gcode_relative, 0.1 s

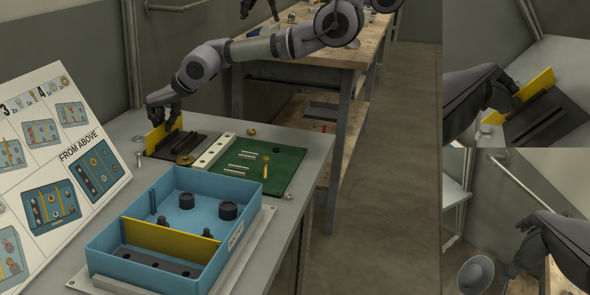R 390 -270 242, 0 0 -100, 100 0 0, 96, tips 15 -12 123, 26 105 124, 5 106 125, -16 106 122, -40 102 103. L 464 269 42, 8 -1 -100, -99 10 -8, 0, tips 15 -41 123, 21 -54 126, 5 -52 124, -11 -40 59, -27 -38 54. Base. Camera -91 1225 513, 35 -83 -44, -92 -38 0

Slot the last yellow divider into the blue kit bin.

T2 G91 G1 X0.0 Y0.0 Z10.0 A0.0 B0.0 C0.0 S0.4
